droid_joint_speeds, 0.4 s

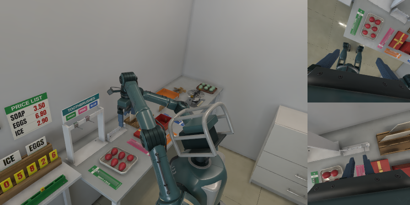R joints 102 54 -85 76 79 -84 -147, 607 -388 211, 44 -8 -90, -18 -98 0, 26. L joints 151 -14 -135 39 -12 110 -138, 415 -43 437, 0 0 -100, 0 -100 0, 110. Torso joints 296. Base. Camera -9 734 1040, 31 -81 -50, -92 -39 8

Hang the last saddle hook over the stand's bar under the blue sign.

[-0.22, 0.00, -0.02, -0.15, -0.05, 0.25, -0.11, 0.77, 0.00, 0.00, 0.00, -0.01, 0.00, 0.00, 0.00, 0.00, 0.000, 0.000, 0.000, 0.000]
